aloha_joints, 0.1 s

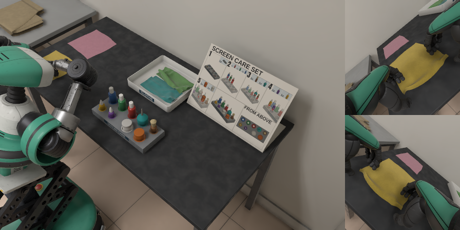R joints 138 -12 -91 101 72 -87 110, 393 230 26, 5 10 -99, 99 14 6, 53, tips 15 13 124, 21 81 125, 4 81 125, -12 79 122, -28 81 110. L joints 132 123 -88 135 100 -70 0, 405 387 26, 2 -10 -100, -97 23 -4, 49, tips 15 -15 124, 21 -79 126, 4 -79 125, -13 -79 122, -27 -81 110. Torso joints 61. Base. Camera -169 -1016 1124, 52 41 -75, 63 -78 1
[2.307, 2.146, -1.541, 2.350, 1.750, -1.222, 0.009, 0.51, 0.015, -0.015, 0.124, 0.021, -0.079, 0.126, 0.004, -0.079, 0.125, -0.013, -0.079, 0.122, -0.027, -0.081, 0.110, 2.416, -0.216, -1.585, 1.771, 1.262, -1.517, 1.925, 0.55, 0.015, 0.013, 0.124, 0.021, 0.081, 0.125, 0.004, 0.081, 0.125, -0.012, 0.079, 0.122, -0.028, 0.081, 0.110, 0.061, 0.000, 0.000, 0.000]

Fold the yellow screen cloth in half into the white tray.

[2.295, 2.124, -1.544, 2.356, 1.714, -1.195, 0.043, 0.45, 0.015, -0.019, 0.124, 0.021, -0.074, 0.126, 0.004, -0.074, 0.125, -0.013, -0.074, 0.122, -0.027, -0.078, 0.109, 2.419, -0.232, -1.595, 1.744, 1.264, -1.536, 1.932, 0.47, 0.015, 0.018, 0.124, 0.021, 0.076, 0.125, 0.004, 0.076, 0.125, -0.012, 0.074, 0.122, -0.028, 0.078, 0.110, 0.061, 0.000, 0.000, 0.000]
